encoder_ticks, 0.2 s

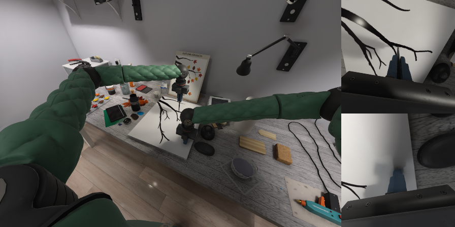R joints 91 17 -112 114 81 -70 102, 576 103 789, 0 0 -100, -6 -100 0, 0. L joints 87 43 -94 94 88 -85 47, 841 228 895, -1 0 -100, -7 -100 0, 7. Torso joints 629. Base. Head 21 41. Camera 143 33 1396, 70 27 -66, 35 -93 0
3087,2242,778,3348,2975,1252,3208,0,3043,2540,984,3115,3045,1081,2579,7,629,0,0,2048,2284,2511

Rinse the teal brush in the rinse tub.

3087,2242,777,3347,2975,1252,3208,0,3052,2529,972,3117,3051,1086,2583,0,627,0,0,2048,2284,2511
